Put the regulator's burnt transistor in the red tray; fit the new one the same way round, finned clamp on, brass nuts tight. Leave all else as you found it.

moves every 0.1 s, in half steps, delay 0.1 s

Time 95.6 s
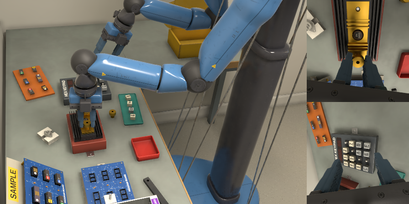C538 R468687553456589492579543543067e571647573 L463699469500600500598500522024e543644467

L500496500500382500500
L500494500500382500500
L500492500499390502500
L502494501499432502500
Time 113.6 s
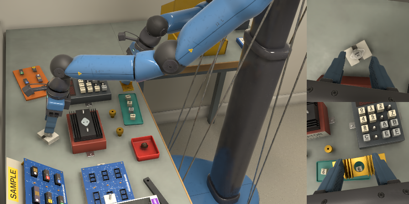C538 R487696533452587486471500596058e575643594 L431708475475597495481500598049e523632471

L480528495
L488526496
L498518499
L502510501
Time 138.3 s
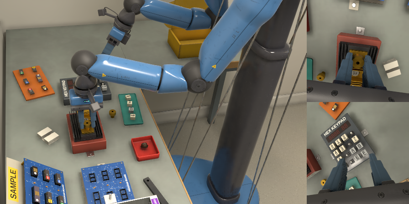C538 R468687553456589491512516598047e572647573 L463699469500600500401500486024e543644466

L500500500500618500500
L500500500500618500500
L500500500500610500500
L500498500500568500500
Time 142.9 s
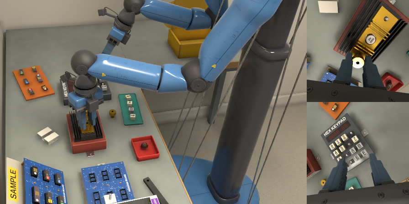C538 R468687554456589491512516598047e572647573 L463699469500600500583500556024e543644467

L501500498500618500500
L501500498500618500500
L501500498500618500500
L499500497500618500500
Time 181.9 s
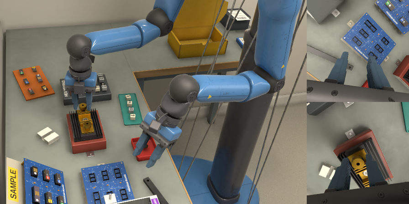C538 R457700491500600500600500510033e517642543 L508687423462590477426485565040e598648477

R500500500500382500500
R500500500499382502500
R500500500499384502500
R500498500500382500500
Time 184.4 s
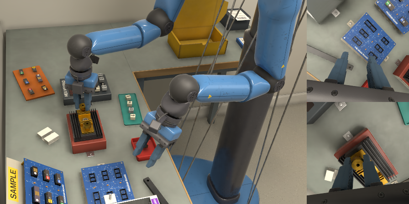C538 R457700491500600500596500471024e517642543 L508686423462590477426485565040e598648477

R499500497500616500500
R498500499500618500500
R498500499500618500500
R498500499500618500500
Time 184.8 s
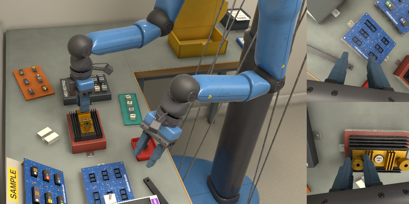C538 R457700491500600500538500407024e518642543 L508686423462589477426485565040e598648477

R498500499500618500500
R498500499500618500500
R498500499500616500500
R498500499500616500500
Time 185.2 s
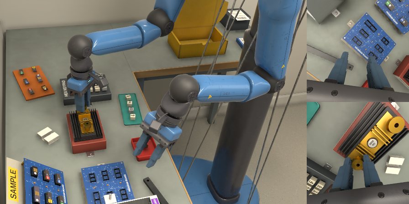C538 R457700491500600500451500413024e518642543 L508686423462589477426485565040e598648477

R498500499500618500500
R500500500500620500500
R499500502500618500500
R499500502500602500500
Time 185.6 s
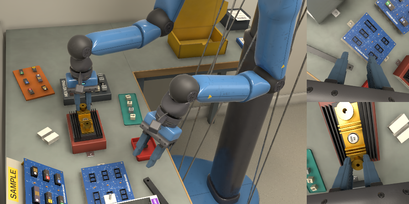C538 R457700491500600500401500484024e517642543 L508686423462590477426485565040e598648477

R499500502500558500500
hold
hold
R500500500500500500510
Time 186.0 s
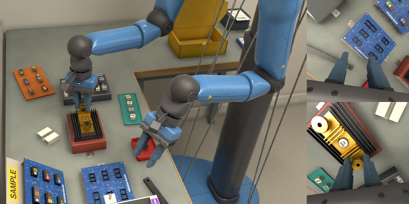C538 R457700491500600500402500521024e517642543 L508687423462590477426485565040e598648477

R500500500500500500509
hold
hold
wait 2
R500498500498498499500
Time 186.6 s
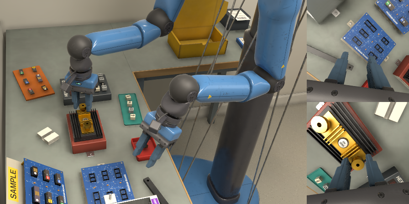C538 R457700491500600500402500520033e517642543 L508687423462590477426485565040e598648477

R500498500500464500500
R502500501500416500500
R502500501500390500500
R500500500500384500500
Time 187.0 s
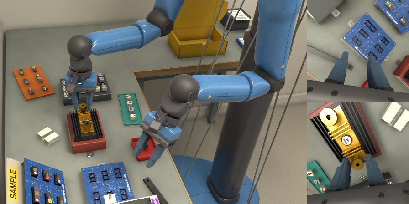C538 R457700491500600500401500490033e517642543 L508686423462590477426485565040e598648477

R500500500500382500500
R500498500500382500500
R500498500500382500500
R500500500500382500500
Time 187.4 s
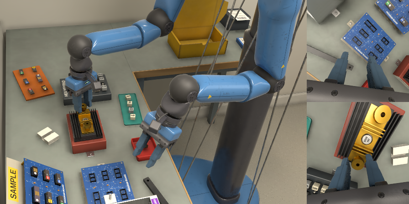C538 R457700491500600500446500416033e517642543 L508687423462590477426485565040e598648477

R500500500500384500500
R500500500500384500500
R500500500500382500500
R500500500500382500500
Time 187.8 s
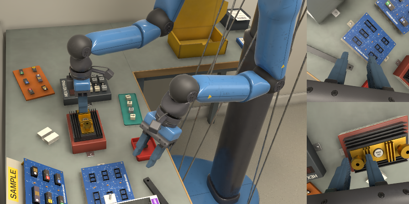C538 R457700491500600500531500405033e517642543 L508687423462590477426485565040e598648477

R500498500500382500500
R500498500500382500500
R500500500500382500500
R502500501500382500500
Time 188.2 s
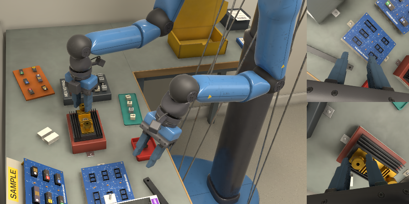C538 R457700491500600500594500465033e517642543 L508687423462590477426485565040e598648477

R500500500500382500500
R500500500500382500500
R500498500499382502500
R500498500499384502500
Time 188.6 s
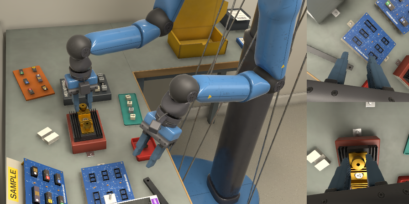C538 R457700491501600500585499552033e517642543 L508686423462590477426485565040e598648477

R502500501500384500500
R500500500500382500500
R500500500500382500500
R500500500500384500479
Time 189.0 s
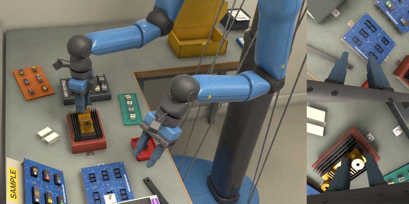C538 R457700491500600500513500599033e517642543 L508686423462590477426485565040e598648477

R500500500500418500500
R500498500500466500500
hold
hold
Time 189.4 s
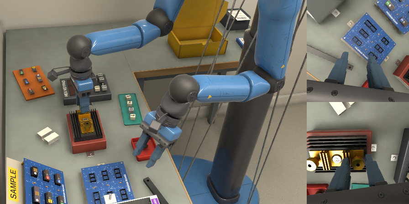C538 R457700491500600500455500589033e517642543 L508687423462590477426485565040e598648477

hold
R500500500500502500500
R500500500500536500500
R500500500500584500500
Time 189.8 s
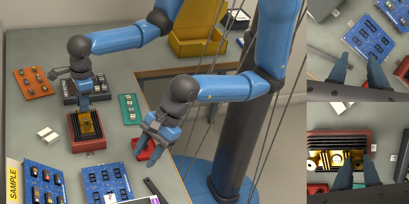C538 R457700491500600500456500590024e517642543 L508686423462590477426485565040e598648477

R500500500500610500500
R500500500500616500500
R500500500500618500500
R501500498500618500500
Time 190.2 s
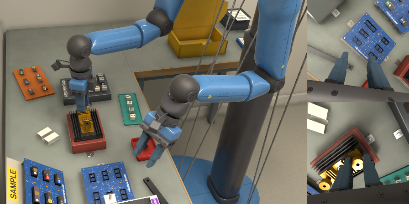C538 R457700491500600500528500596024e517642543 L508686423462590477426485565040e598648477

R501500498500618500500
R501500498500618500500
R501500498500618500500
R501500498500616500500
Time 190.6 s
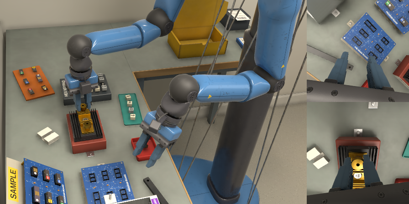C538 R457700491500600500593500537024e517642543 L508686423462590477426485565040e598648477

R501500498500618500500
R499500497500618500500
R498500499500618500500
R498500499500618500500
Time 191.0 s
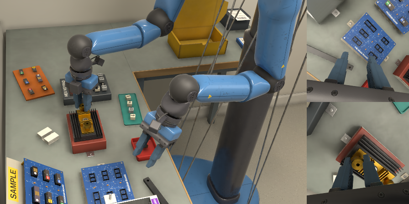C538 R457700491500600500587500451024e517642543 L508686423462589477426485565040e598648477

R498500499500618500500
R498500499500618500500
R498500499500618500500
R498500499500618500500
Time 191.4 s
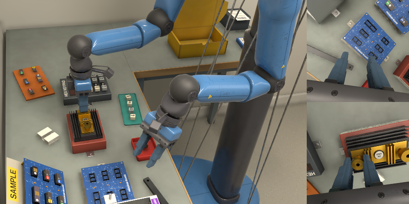C538 R457700491500600500516500401024e517642543 L508686423462589477426485565040e598648477

R498500499500618500500
R500500500500618500500
R501500498500620500500
R501500498500622500500
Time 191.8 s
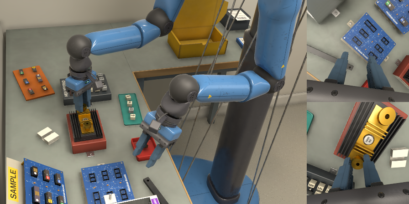C538 R457700491500600500434500425025e517642543 L508686423462590477426485565040e598648477

R500500500499620502500
R500500500500618500515
R500500500500584500500
R499500502500538500500
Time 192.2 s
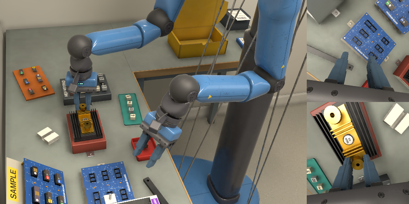C538 R457700491500600500400500504025e517642543 L508687423462590477426485565040e598648477

hold
R500500500
hold
hold
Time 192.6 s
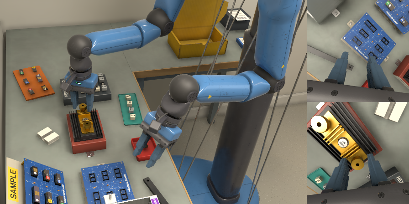C538 R457700491500600500402500521040e517642543 L508686423462590477426485565040e598648477

hold
R500494500 L489500513501498498500
R501486503502500501503 L476502526504498496500
R503474517500500504500 L455504545508496488500
R505464534498500508509 L438506563512494484500
